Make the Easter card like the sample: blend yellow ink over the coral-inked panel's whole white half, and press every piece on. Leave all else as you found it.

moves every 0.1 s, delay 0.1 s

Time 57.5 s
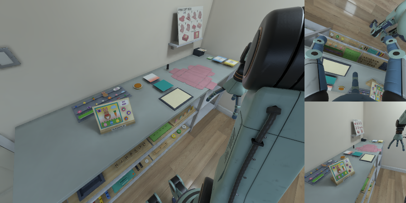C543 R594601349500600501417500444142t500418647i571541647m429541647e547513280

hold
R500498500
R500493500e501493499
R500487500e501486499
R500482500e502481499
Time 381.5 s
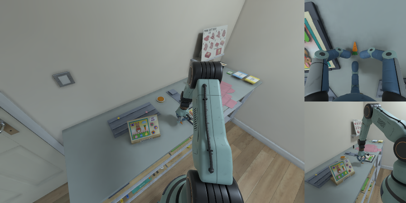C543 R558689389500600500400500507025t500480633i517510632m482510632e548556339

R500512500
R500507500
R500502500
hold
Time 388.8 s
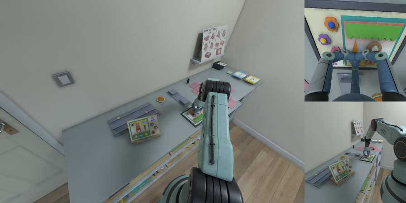C543 R598685412500600500401500489000t500493634i507504634m493504634e570578343

R505505494i495497496m505497496
R501506498
R500506500t500503498
R500507500
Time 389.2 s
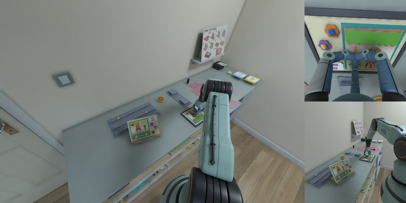C543 R599687411500600501401500489000t500493633i507503633m493503633e571578343

hold
hold
R500501500
R500496500
R500495500
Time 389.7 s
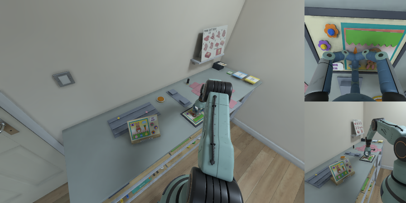C543 R599687410500600500401500489000t500493633i507503633m493504633e571577343

Ri495498497
hold
hold
R500499500
R500495500
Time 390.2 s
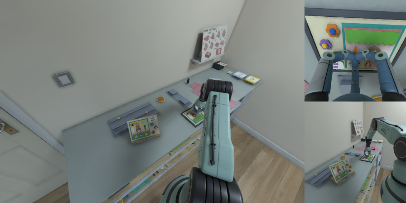C543 R599686410500600500401500489000t500493633i507503633m493504633e571576342

R500487500
R500480500
R500478500t500502498
R500481500
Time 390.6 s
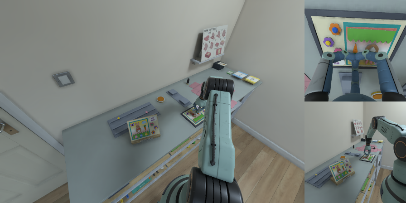C543 R599679411500600500401500489000t500493633i507503633m493504633e571571341

R500488500
hold
hold
hold
